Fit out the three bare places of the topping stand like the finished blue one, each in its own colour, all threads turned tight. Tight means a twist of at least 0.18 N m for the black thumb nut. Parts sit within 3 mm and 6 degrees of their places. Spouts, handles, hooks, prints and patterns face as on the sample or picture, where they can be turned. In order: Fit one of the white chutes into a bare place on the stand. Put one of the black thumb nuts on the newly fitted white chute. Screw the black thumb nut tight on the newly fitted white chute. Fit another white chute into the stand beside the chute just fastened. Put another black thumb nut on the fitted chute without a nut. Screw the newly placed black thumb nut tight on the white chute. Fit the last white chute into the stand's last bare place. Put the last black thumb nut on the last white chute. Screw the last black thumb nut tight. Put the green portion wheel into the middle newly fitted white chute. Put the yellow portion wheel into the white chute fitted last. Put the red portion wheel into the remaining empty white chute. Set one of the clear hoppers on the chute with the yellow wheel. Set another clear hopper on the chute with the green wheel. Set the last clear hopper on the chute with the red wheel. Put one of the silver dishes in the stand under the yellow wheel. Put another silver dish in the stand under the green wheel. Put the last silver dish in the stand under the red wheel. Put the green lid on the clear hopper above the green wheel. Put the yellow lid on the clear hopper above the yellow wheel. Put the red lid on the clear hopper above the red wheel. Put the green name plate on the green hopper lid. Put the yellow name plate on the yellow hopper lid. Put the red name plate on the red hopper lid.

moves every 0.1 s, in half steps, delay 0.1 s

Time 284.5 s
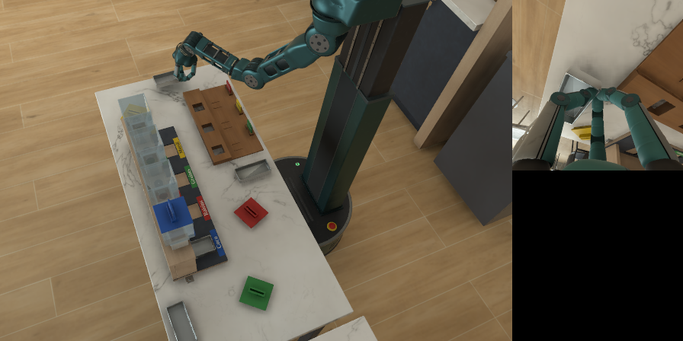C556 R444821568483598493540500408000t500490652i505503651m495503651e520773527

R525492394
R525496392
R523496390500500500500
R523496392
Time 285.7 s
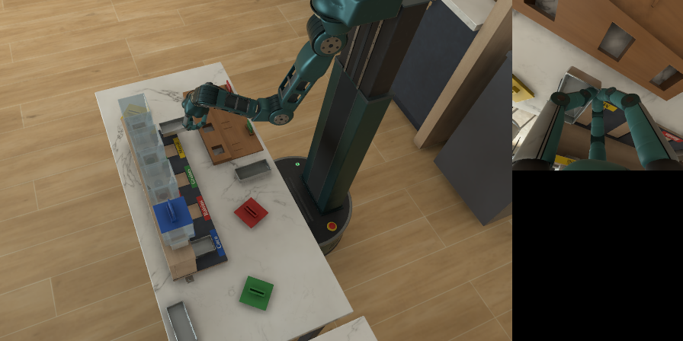C556 R459818499481598494539502408000t500490652i505503651m495503651e538784499

R477502426
R451506444
R434508459
R436510471
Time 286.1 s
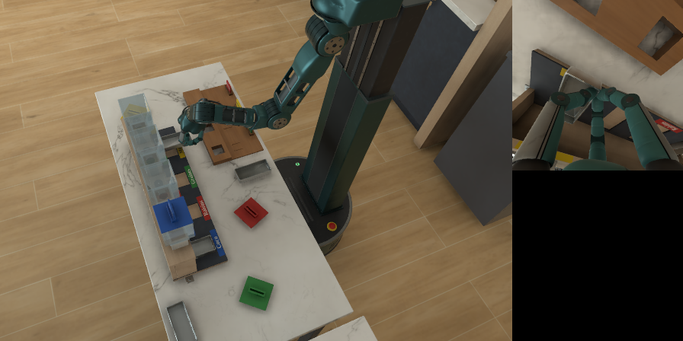C556 R452819487481598494539502408000t500490652i505503651m495503651e529780494

R450510480
R472512488
R488514496
hold
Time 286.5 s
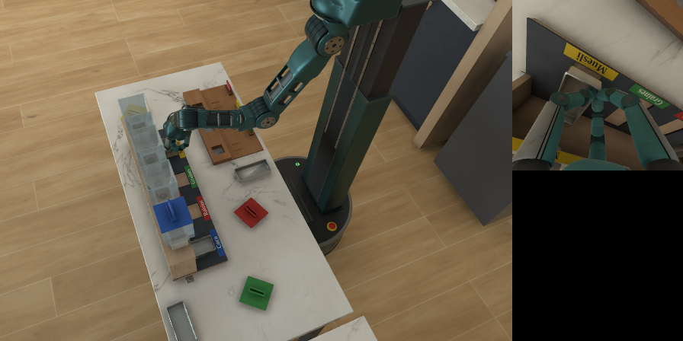C556 R443822483481598493539501408000t500490652i505503651m495503651e522776491

R500502500
hold
R500500500
R500500500
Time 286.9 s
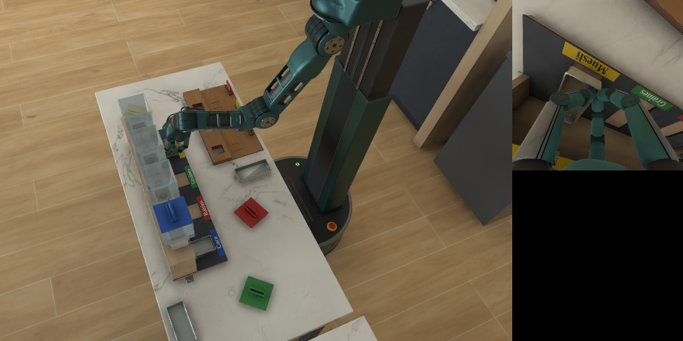C556 R443823483481598493539501408000t500490652i505503651m495503651e523777491

R500508500
R500514500502502500500
R500514500
R498506498
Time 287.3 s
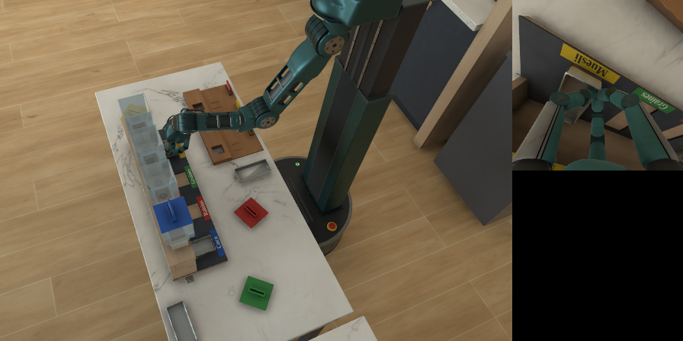C556 R443825483481598494538502408000t500490652i505503651m495503651e522776491

hold
R500500500500500500500
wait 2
R498500500502500494500
R498502500504498490500
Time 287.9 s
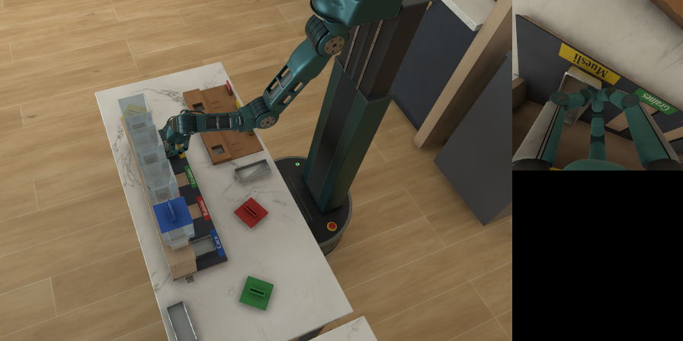C556 R443825483483598495538502408000t500490652i505503651m495503651e521776491

R498506500504498492500
R500508500502500496500
R496504498
R492502496
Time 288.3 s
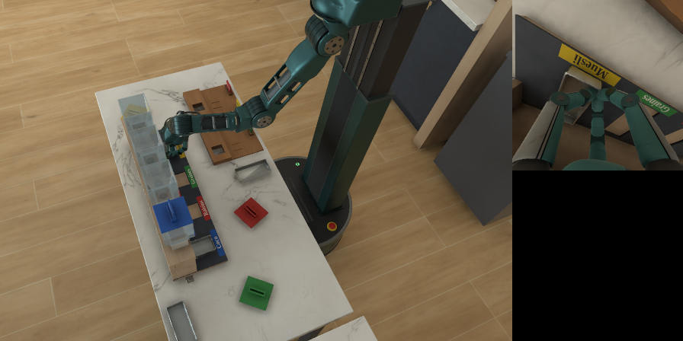C556 R442827483487599496539502408000t500490652i505503651m495503651e519774490

R492502496498500502500
R494504496498500504500
R496504498498500506500
R498504500498500508500
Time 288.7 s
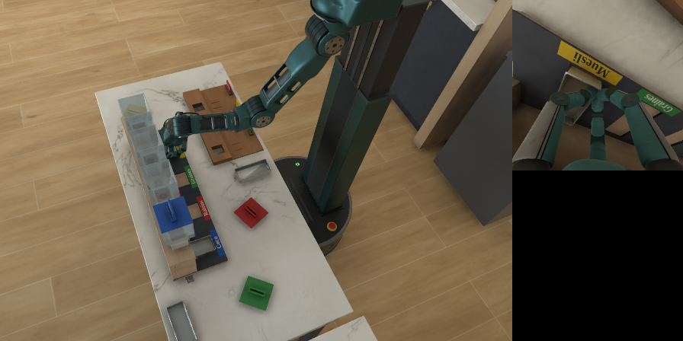C556 R442827482485599496539502408000t500490652i505503651m495503651e519774490

R498504500498500506500
R500504502
hold
R500500500
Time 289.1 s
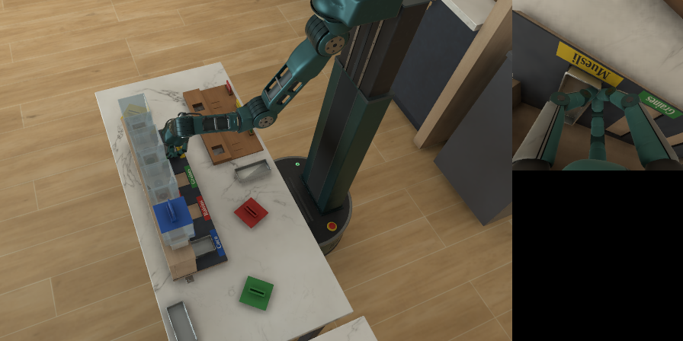C556 R442828482483598495539502408000t500490652i505503651m495503651e521775491

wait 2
Rt500519488i478487482m522487483
Rt500507497i492495495m508495495
Rt500499500i501500500m499500500
Rt500499500
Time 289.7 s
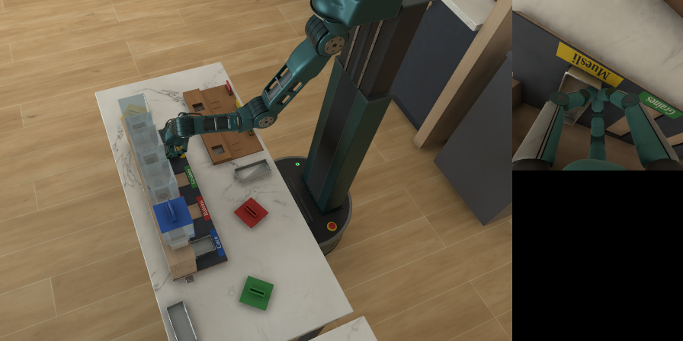C556 R442828482482598495539502408001t500488653i506504652m494504651e521775491

Rt500499500i501501500m499501500
Rt500499499i501501499m498501499
Rt500495499i506503500m495503500
Rt500493499i508505500m492505500
Rt500494500m492504501
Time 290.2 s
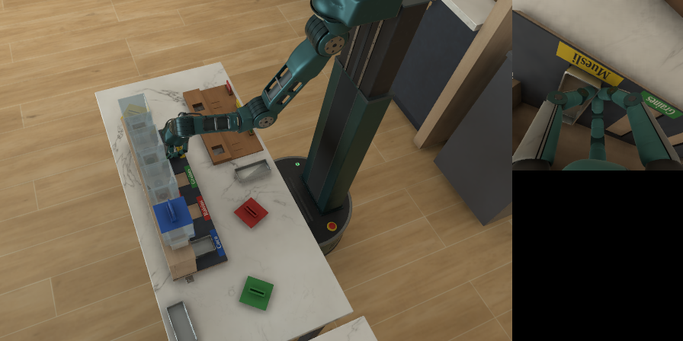C556 R442828482482598495539502408012t500483652i511507652m489506651e521775491

Rt500498501i505503501
hold
Rt500501500m499500501
Rt500501500
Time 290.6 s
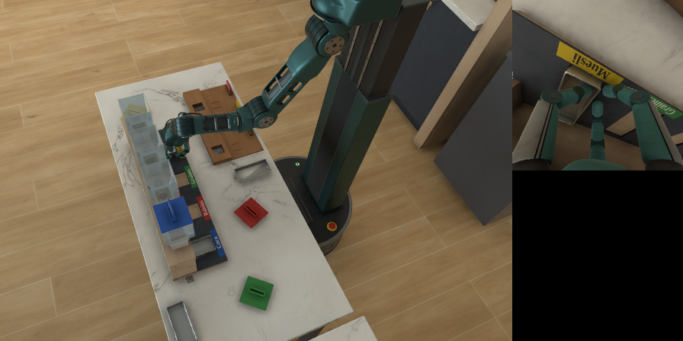C556 R442828482482598495539502408021t500481653i516509652m484509652e521775491

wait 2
R500486500
R500474500
R500470500
R500476500
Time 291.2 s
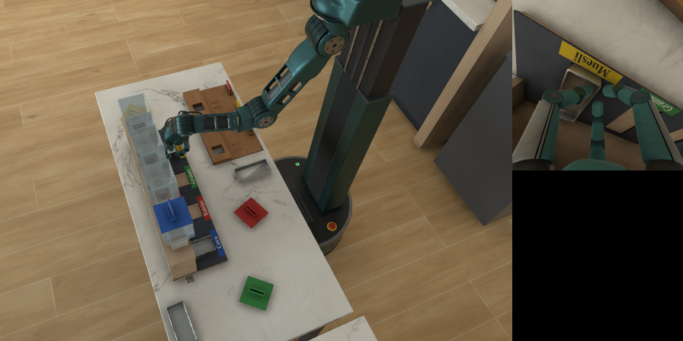C556 R442825482482598495539502408021t500481653i516509652m484509652e521775491

R500484500
hold
hold
hold
